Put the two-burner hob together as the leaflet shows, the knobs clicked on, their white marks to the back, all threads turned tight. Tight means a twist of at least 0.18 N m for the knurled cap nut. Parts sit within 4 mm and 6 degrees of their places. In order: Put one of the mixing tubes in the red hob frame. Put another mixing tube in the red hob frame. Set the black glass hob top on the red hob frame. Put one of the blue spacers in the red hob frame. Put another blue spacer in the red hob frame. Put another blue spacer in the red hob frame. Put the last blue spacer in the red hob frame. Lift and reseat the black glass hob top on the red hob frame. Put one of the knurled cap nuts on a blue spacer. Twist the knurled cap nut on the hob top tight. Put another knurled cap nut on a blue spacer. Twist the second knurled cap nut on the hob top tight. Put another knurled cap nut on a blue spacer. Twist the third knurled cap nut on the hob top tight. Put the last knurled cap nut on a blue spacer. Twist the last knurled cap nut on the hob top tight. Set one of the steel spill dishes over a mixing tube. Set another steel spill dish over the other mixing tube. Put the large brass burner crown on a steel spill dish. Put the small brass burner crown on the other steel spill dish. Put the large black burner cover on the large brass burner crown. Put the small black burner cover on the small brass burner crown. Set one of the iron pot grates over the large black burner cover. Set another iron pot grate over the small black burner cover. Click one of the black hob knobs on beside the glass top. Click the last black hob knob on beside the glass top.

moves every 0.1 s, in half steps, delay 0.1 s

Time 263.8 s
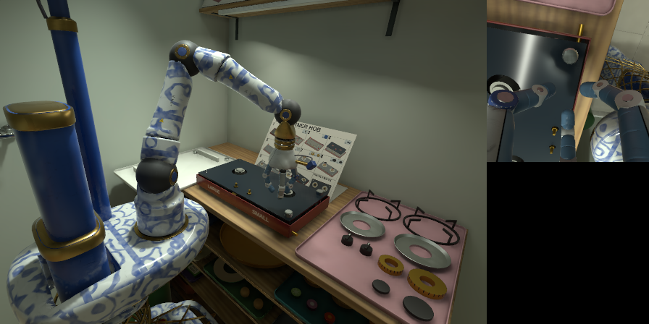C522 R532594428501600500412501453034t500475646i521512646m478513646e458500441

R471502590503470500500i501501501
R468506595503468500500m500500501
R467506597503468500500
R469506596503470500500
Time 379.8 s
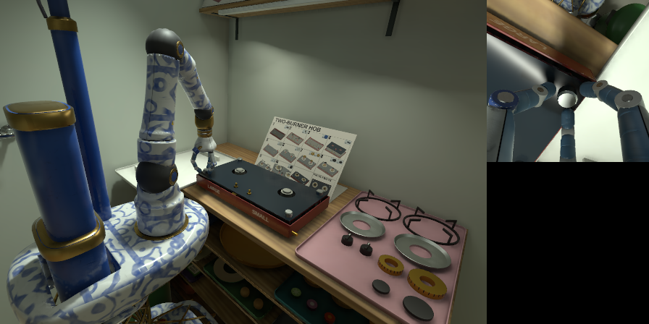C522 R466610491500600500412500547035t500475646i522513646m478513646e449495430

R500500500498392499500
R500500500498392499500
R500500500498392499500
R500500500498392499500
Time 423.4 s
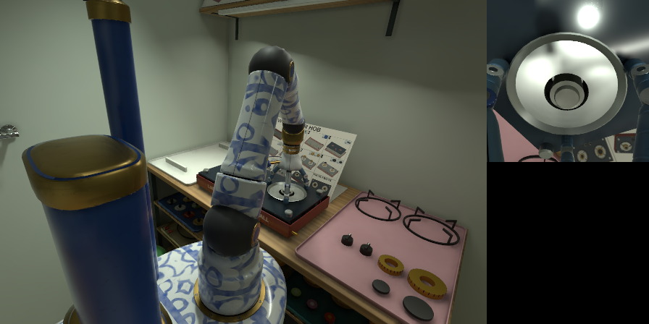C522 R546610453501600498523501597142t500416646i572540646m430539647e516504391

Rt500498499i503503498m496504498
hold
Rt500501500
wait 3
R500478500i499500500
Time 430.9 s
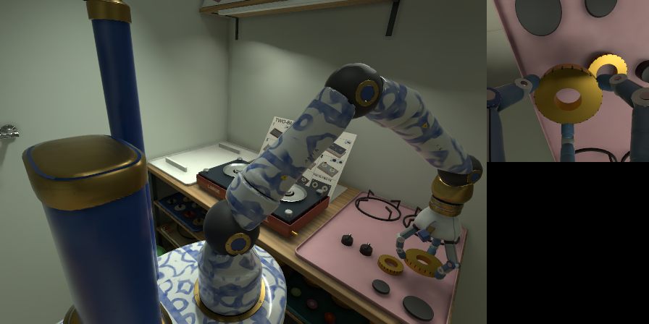C522 R618611375501600500492500600074t500454646i540523646m462522646e546509365

R432482579500510500500e448472531
R431486581502510501500
R431488581502508501500
R431488578502508501500
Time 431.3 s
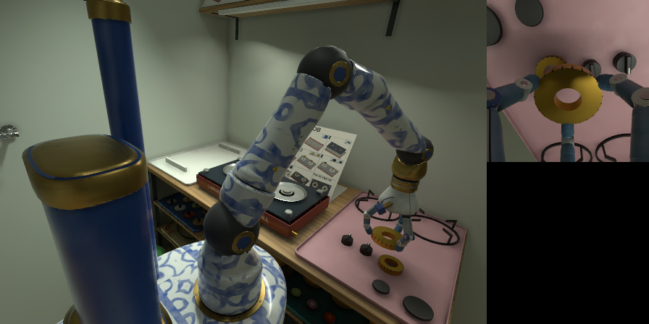C522 R600608395501600500500500600074t500454646i540523646m462522646e535503371

R431488578502510501500
R432486579499510502500i484489497
R431486581499508502500
R431488581502508501500
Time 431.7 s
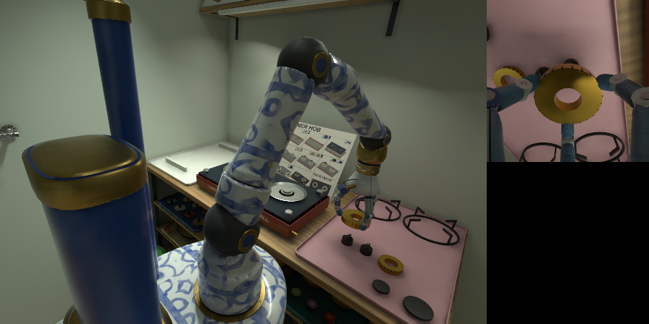C522 R585605413501600499507501600074t500454646i540522646m462522646e526500374

R432488579502508501500
R432486579502508501500
R431486581502510501500
R431488581502510501500
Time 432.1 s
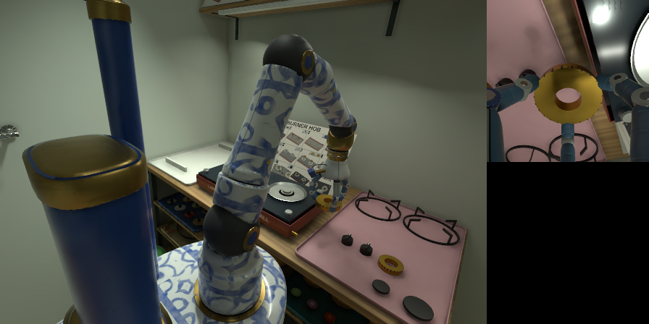C522 R571603429501600499514501599074t500454646i540522647m462522646e520500378

R432488579502508501500
R432486579502508501500
R432486579502508501500
R432488579502508501500
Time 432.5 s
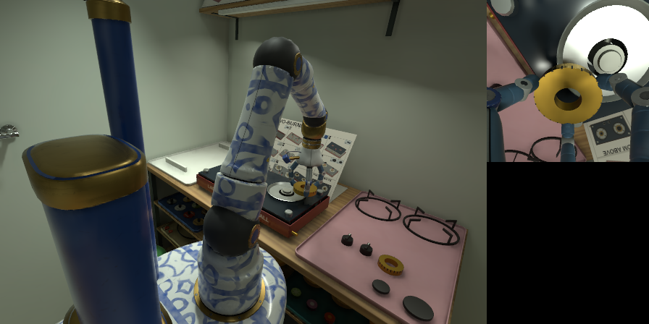C522 R554600449500600499521501598074t500454646i540522647m462522646e517501384

R432488579500510500500
R431486581503510500500
R432486579503508500500
R432486579502508501500
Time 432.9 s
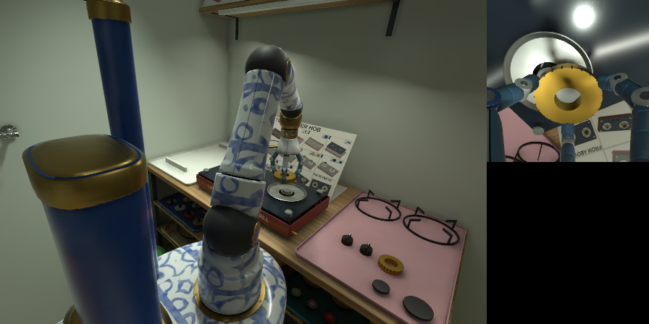C522 R538597467501600499528501596074t500454646i540522647m462522646e513505393

R432486579502508501500
R432488579503508500500
R431488581503510500500
R432488579503510500500e469542556
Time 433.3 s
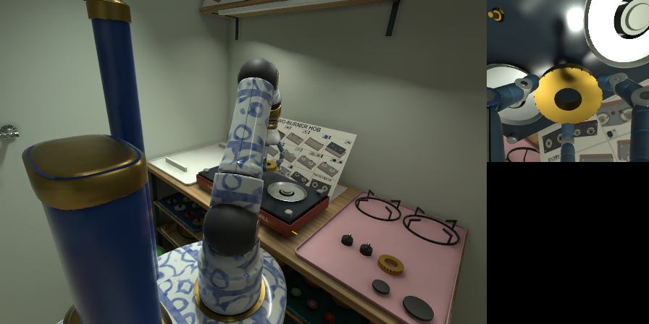C522 R525595482500600499534501594074t500454646i540522647m462522646e508512405

R434488578503508500500
R438492571502508501500
R459506549502506501500
R478518526
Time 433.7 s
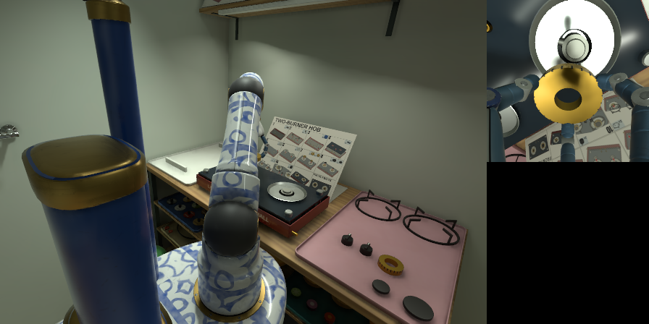C522 R512595497500600499540501592074t500454646i540522647m462522646e503523417

R491512509i483490496m513491497
hold
hold
R501498498
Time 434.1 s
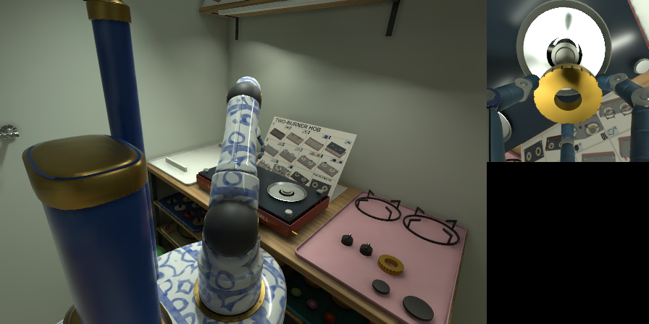C522 R511597498500600500540500592074t500454646i540522646m462521646e502524417

R498500499
R488508496
R473518493
R464526491
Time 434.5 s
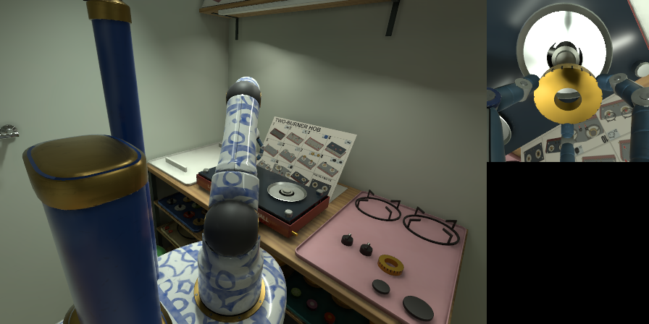C522 R508599498500600500540500592074t500454646i540523646m462521646e501524417

R464526491
R473524493
R486522495
R495518496
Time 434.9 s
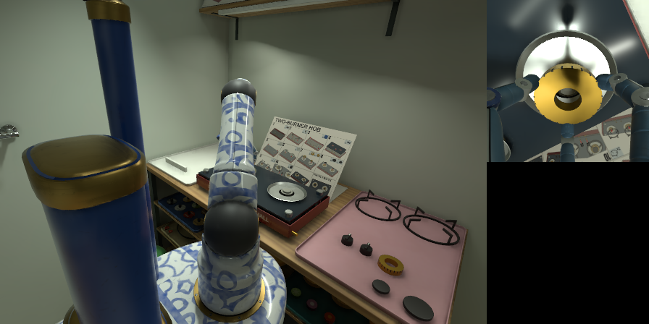C522 R502605496500600500540500592074t500454646i540523646m462521646e498523417

R498514499
R500510500
R500508500
hold
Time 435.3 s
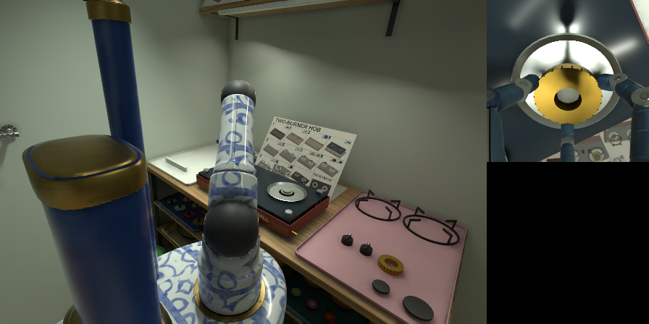C522 R502609496500600500540500592074t500454646i540522646m462521646e498524417

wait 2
R500500500t500510499i488492498m511494498
Rt500503500i496497500m504498500
Rt500499500i501500500m499500500
Rt500499500i501501500m499501500
